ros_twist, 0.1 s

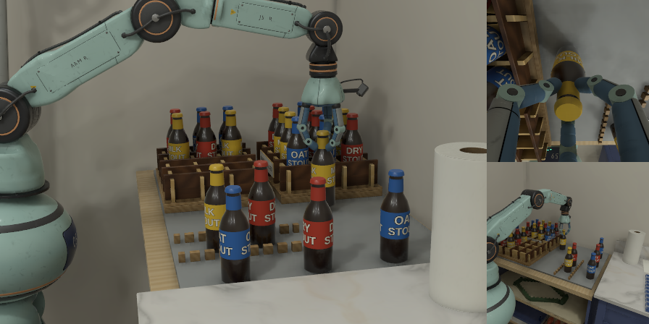R 660 -84 167, 0 0 -100, -51 -86 0, 19, tips 0 -17 146, 15 9 146, -16 9 146. Base. Camera 226 -1505 511, 17 95 -25, 98 -18 -3

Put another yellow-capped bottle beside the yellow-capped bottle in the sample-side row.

twist: {linear: {x: -0.037, y: 0.040, z: 0.210}, angular: {x: 0.00, y: 0.00, z: 0.00}}
gripper: {position: 0.024}
thumb: {thumb_x: 0.000, thumb_y: 0.000, thumb_z: 0.000}
index: {index_x: -0.001, index_y: -0.010, index_z: -0.001}
middle: {middle_x: 0.000, middle_y: 0.000, middle_z: 0.000}
cmd_vel: {linear: {x: 0.000, y: 0.000}, angular: {z: 0.00}}
